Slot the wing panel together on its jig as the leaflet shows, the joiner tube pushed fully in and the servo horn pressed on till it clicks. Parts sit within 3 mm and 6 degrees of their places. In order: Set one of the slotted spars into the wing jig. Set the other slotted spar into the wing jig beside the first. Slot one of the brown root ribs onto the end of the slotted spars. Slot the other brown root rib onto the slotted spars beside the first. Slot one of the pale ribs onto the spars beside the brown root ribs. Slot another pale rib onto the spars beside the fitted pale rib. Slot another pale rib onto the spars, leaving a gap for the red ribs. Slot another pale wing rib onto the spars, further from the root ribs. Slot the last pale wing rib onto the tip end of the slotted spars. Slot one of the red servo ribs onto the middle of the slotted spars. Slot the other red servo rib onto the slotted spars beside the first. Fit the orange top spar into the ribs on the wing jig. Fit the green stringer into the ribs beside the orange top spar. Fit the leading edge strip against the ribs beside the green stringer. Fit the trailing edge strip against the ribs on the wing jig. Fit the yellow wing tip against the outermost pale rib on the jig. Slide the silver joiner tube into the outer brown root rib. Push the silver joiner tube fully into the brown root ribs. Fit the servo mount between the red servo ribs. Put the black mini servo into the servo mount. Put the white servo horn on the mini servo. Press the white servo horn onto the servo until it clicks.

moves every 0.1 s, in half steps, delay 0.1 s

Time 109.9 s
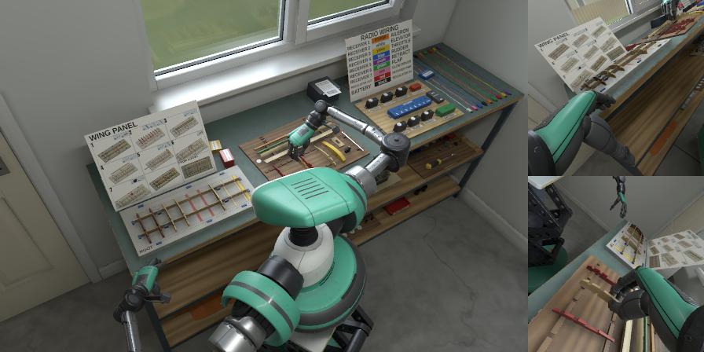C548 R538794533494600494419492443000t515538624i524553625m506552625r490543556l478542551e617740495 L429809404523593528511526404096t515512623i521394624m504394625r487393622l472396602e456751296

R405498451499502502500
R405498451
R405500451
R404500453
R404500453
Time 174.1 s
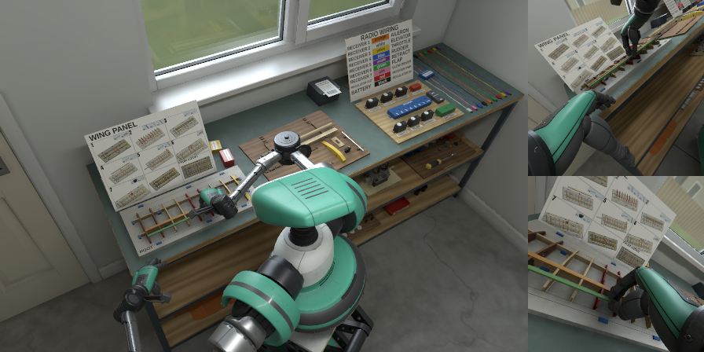C548 R458799471484598514462481590001t515538625i524552625m507555625r490543556l478541551e530755508 L429809404523593528511526404096t515512623i521394624m504394625r487393622l472396602e456751296

R500510500
hold
hold
hold
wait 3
Rt503511496i498493497m499496498
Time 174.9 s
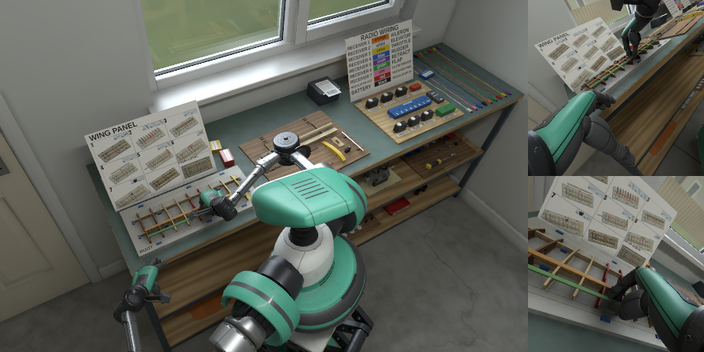C548 R458801471484598514462481590001t516538625i524552625m507555625r490543556l478541551e529755507 L429809404523593528511526404096t515512623i521394624m504394625r487393622l472396602e456751296

Rt499500500i500499500m500499500
Rt500499500i500501500m500501500
Rt500499500i500502500m500502500
Rt501498500i500502500m500503500
Rt501498500i500503500m500503500
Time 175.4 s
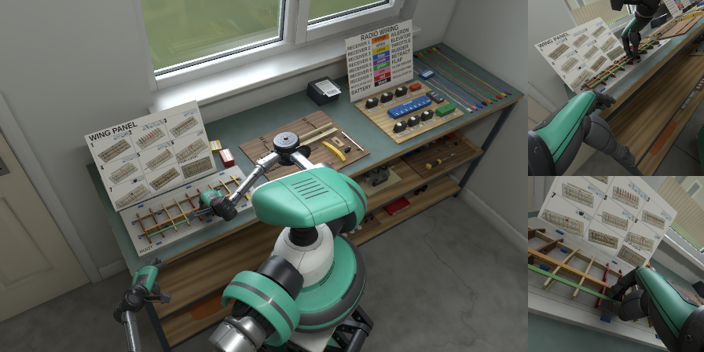C548 R458801471484598514462481590005t515536625i524554626m507556625r490543556l478541551e529755507 L429809404523593528511526404096t515512623i521394624m504394625r487393622l472396602e456751296

Rt500496499i500506499m500506500r500500503l500500502
Rt500498499m499506500r500499504l500499503
Rm499507501r500498507l501498506
Rm499507502l501498505
Rr500500503l500500503
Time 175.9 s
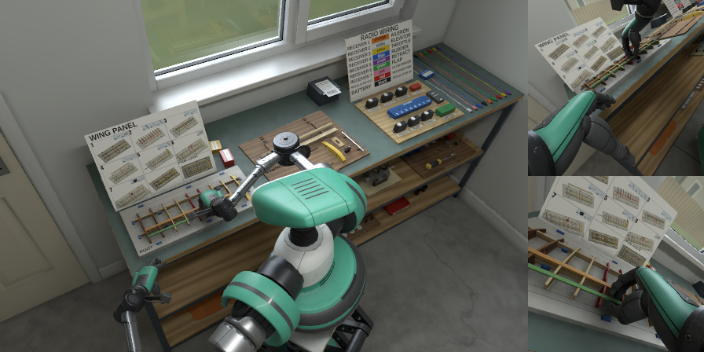C548 R458801470484598514462481590012t516533624i524560625m506559624r490541561l479540555e529755507 L429809404523593528511526404096t515512623i521394624m504394625r487393622l472396602e456751296

R501500503i499500501m500507503r500500502l500500502
R502500501t499500501r500500502l500500502
hold
R500496500r500500502
R499488502t500501500r500499501
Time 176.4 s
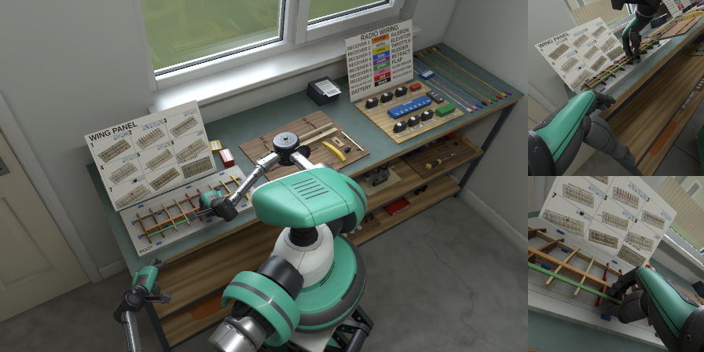C548 R458801470484598514462481590014t515533625i523561626m506561625r490541565l478539559e529755507 L429809404523593528511526404096t515512623i521394624m504394625r487393622l472396602e456751296

R505474510m500505502
R513462524498500499500m500502501
R527462544498498499500m500496500
R543472571496496499500m500494499
R554486587497496497500e611478535
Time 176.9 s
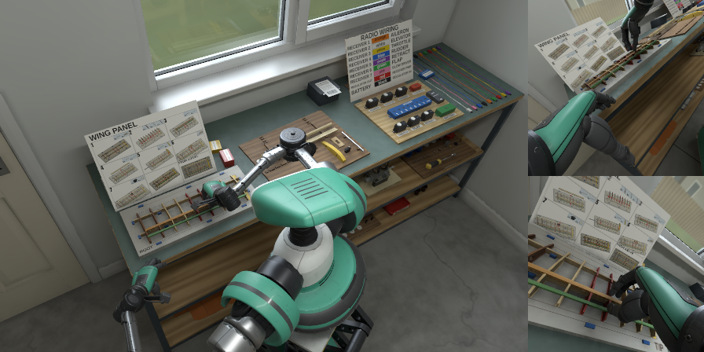C548 R462793477484598513461482590014t515533625i523561626m506564627r490540566l478539559e534753510 L429809404523593528511526404096t515512623i521394624m504394625r487393622l472396602e456751296

R556494592497496497500m500498499e618478527
R558496593497496497500e622482516
R559498591496494494500e621486505
R561498590
R566500587497496497500
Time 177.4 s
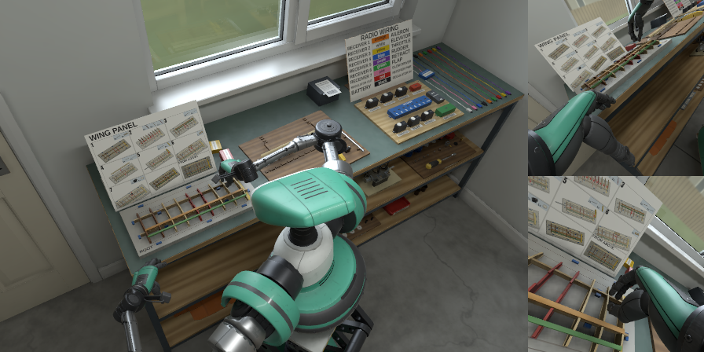C548 R477792504488599508456487589013t515533625i523561626m506561626r490540566l478539559e571747517 L429809404523593528511526404096t515512623i521394624m504394625r487393622l472396602e456751296

R569500586497496497500t500499500
R570498584497496497500
R573498581497496497500i500501500
R575498580497496497500
R576498578498496495500m500501500
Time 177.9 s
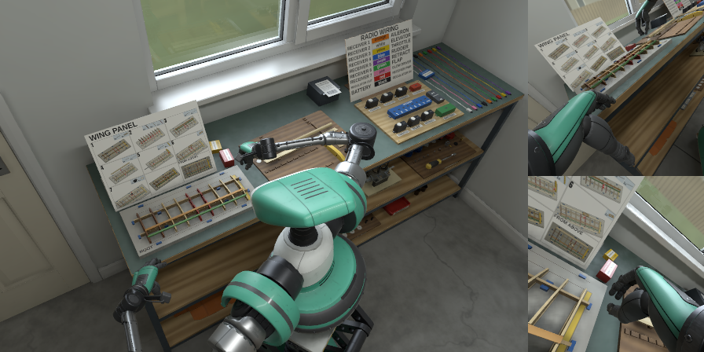C548 R494792524490599505453491588014t515533625i523561626m506561626r490540566l478539559e593745511 L429809404523593528511526404096t515512623i521394624m504394625r487393622l472396602e456751296

R577500576498496495500
R580500573497494497500t500499500
R582498574497496497500e553496458
R582498574497496497500t500499500i500501500m500501500
R580500573497496497500
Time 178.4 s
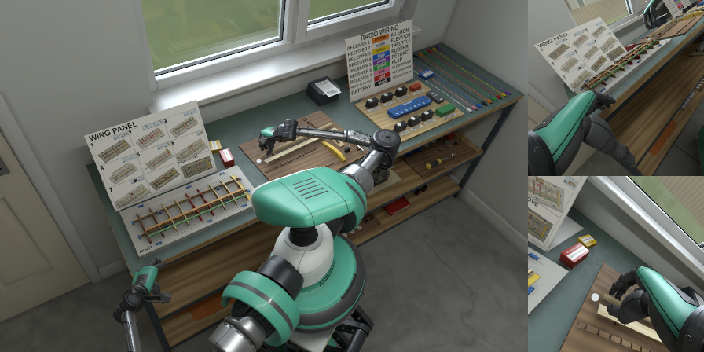C548 R514792544494600501449496586015t515532625i523561626m506562626r490540566l478539559e611742500 L429809404523593528511526404096t515512623i521394624m504394625r487393622l472396602e456751296

R580502573498496495500t500499500
R580498573498496495500
R579502571498496495500i500501500m500501500
R576512567498496495500
R561520556499496497500e503508497
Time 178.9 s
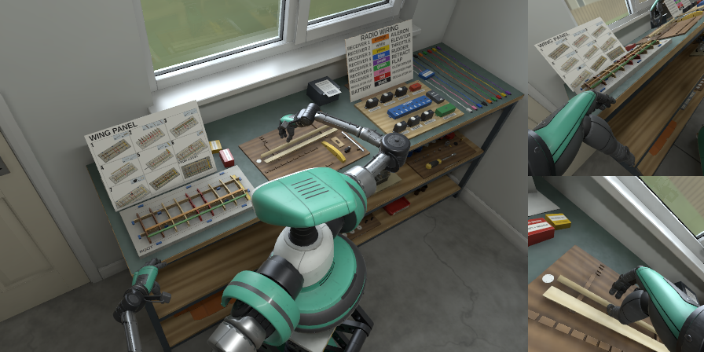C548 R534793564498600498445500584017t515531625i523563626m506563626r490540566l478539559e617741494 L429809404523593528511526404096t515512623i521394624m504394625r487393622l472396602e456751296

R540526536
R519522517501498498500
R508518507
R501510503
hold
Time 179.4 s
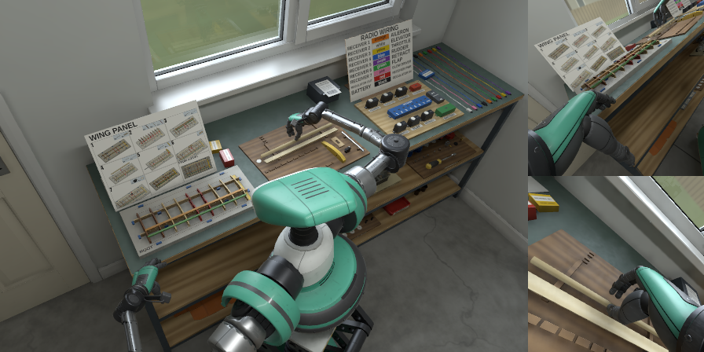C548 R541798571499600498444501583018t515531625i523563626m506563626r490540566l478539559e617742494 L429809404523593528511526404096t515512623i521394624m504394625r487393622l472396602e456750296

hold
hold
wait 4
R503514497
R504528495
R504532495
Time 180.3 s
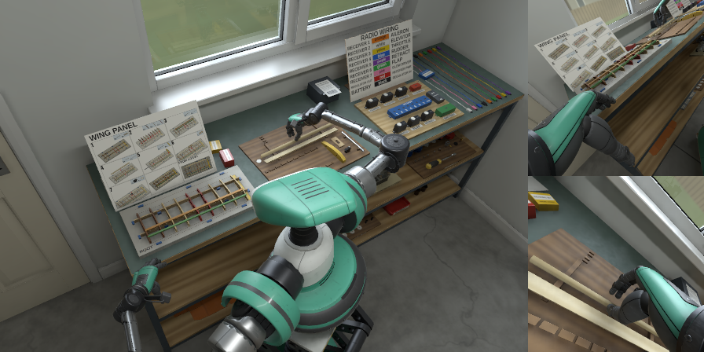C548 R541800571499600498444501583018t515531625i523563626m506563626r490540566l478539559e617742494 L429809404523593528511526404096t515512623i521394624m504394625r487393622l472396602e456750296

R501522498
R501512498
hold
hold
Rt500502500i500496500m500496500
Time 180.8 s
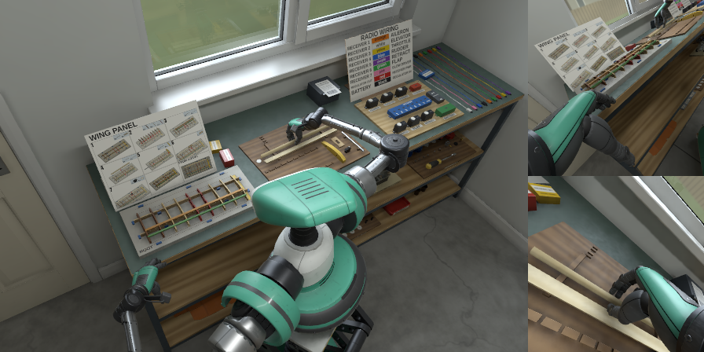C548 R542804570499600498444501583017t515532624i523563626m506563626r490540566l478539559e617741494 L429809404523593528511526404096t515512623i521394624m504394625r487393622l472396602e456750296

R499500502t500505500i500494500m500494500
Ri500493500
Rt500505500i500493500m500494500
Rt500505500i500493500m500494500
Rt500500499i500498499m500496499
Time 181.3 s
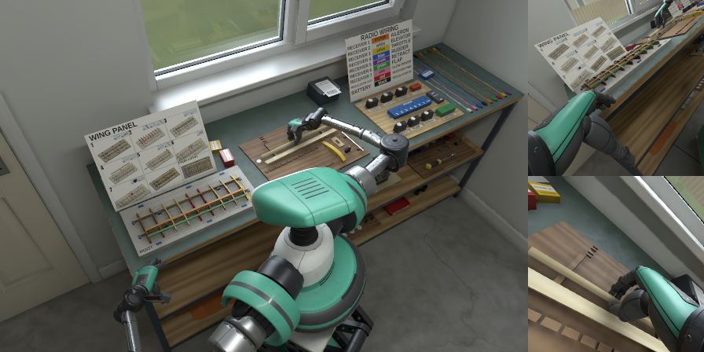C548 R542805570499600498444501583007t515535625i524556626m506557626r490540566l478539559e617741494 L429809404523593528511526404096t515512623i521394624m504394625r487393622l472396602e456750296

Rt501508498i499495498m500497498
Rt502515494i498493496m500495496r500500497l501500498
Rt502521493i498492497m500494496
Rt502519493m499493496r500500497l501500497
Ri498490496m499492496r500500497
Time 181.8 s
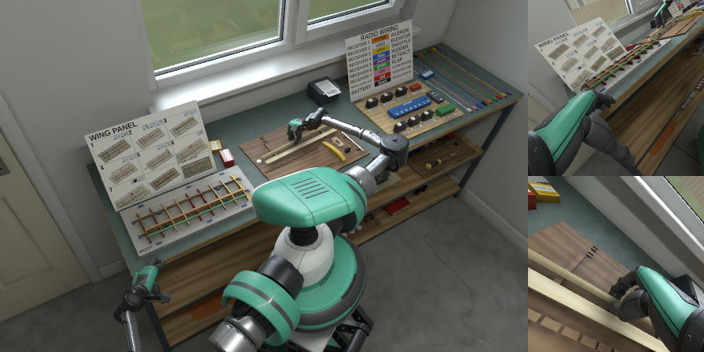C548 R542805570499600498444501583004t515536624i524555626m507556625r490540564l479539558e617741494 L429809404523593528511526404096t515512623i521394624m504394625r487393622l472396602e456750296

Rm499491496r500500497l500500498
R500496500r500500497l500500498
R500480500
R500464500r500501497l500501498
R500464500
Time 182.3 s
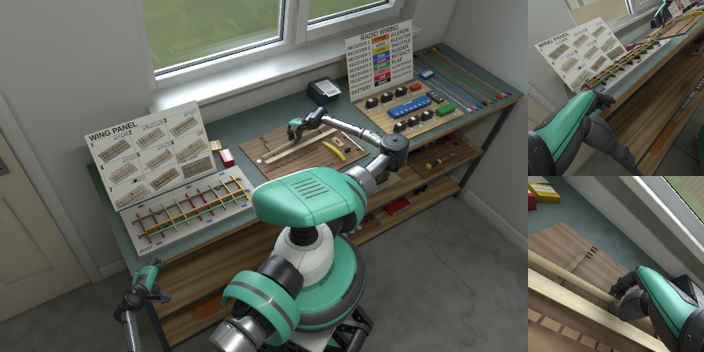C548 R542803570499600498444501583004t514537624i524555626m506556625r490540560l479539555e618741494 L429809404523593528511526404096t515512623i521394624m504394625r487393622l472396602e456750296

R500472500r500501498l500501498
R501486498
Rt503518494r500501498l500501498
R500500500
hold
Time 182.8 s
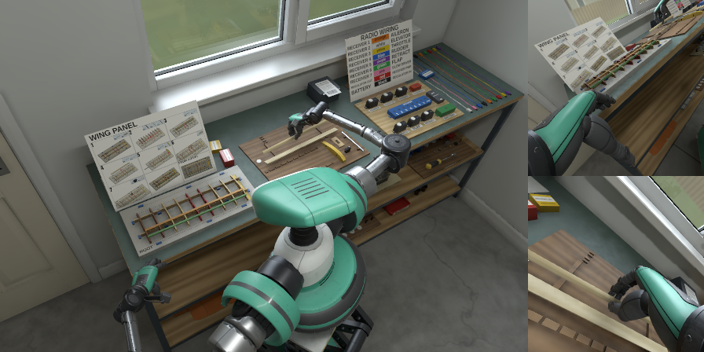C548 R542797570499600498444501583004t515537624i524555626m506556625r490541557l478541552e618741494 L429809404523593528511526404096t515512623i521394624m504394625r487393622l472396602e456750296

R497498497r499502499
R486492480
R473486463502500501500
R461488450504502501500
R450492444
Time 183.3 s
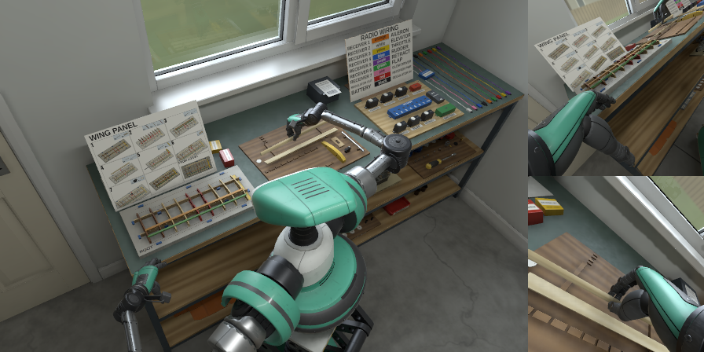C548 R539796566499600498444501583004t515537625i524555626m506556625r490543556l478542551e619741493 L429809404523593528511526404096t515512623i521394624m504394625r487393622l472396602e456750296

R434498434501502503500e496506505
R422500427503502503500
R412500424503502503500
R414498427503502503500
R422500434
